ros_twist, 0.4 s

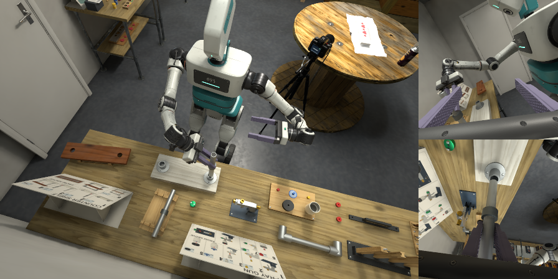R 537 173 253, -9 70 -70, -99 -13 0, 26. L 317 286 334, 13 -99 -7, -94 -10 -32, 128. Base. Camera 942 266 1194, -48 -15 -87, -37 93 5

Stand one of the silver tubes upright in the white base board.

right_twist: {linear: {x: -0.002, y: -0.001, z: -0.020}, angular: {x: -0.02, y: 0.02, z: 0.00}}
right_gripper: {position: 0.000}
left_twist: {linear: {x: 0.000, y: 0.000, z: 0.000}, angular: {x: 0.00, y: 0.00, z: 0.00}}
left_gripper: {position: 0.128}
cmd_vel: {linear: {x: 0.000, y: 0.000}, angular: {z: 0.000}}
